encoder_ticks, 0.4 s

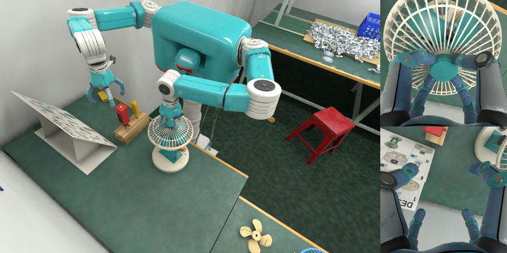R joints 91 36 -63 82 94 -102 0, 494 -104 370, 0 0 -100, 43 90 0, 89, tips 0 -51 123, 52 0 123, 0 51 123, -51 0 123. L joints 90 46 -81 111 97 -82 57, 391 114 269, -3 0 -100, -90 43 3, 31, tips 0 22 121, 23 0 121, 0 -23 121, -22 0 121. Torso joints 548. Base. Camera 810 422 901, -56 -29 -78, -54 84 8
3081,2460,1335,2977,3118,889,2046,89,0,-51,123,52,0,123,0,51,123,-51,0,123,3074,2567,1125,3307,3149,1120,2695,31,0,22,121,23,0,121,0,-23,121,-22,0,121,548,0,0,2048

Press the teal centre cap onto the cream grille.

3081,2459,1334,2976,3118,890,2046,90,0,-52,123,52,0,123,0,52,123,-52,0,123,3072,2567,1125,3305,3149,1119,2693,31,0,23,121,24,0,121,0,-24,121,-24,0,121,548,0,0,2048
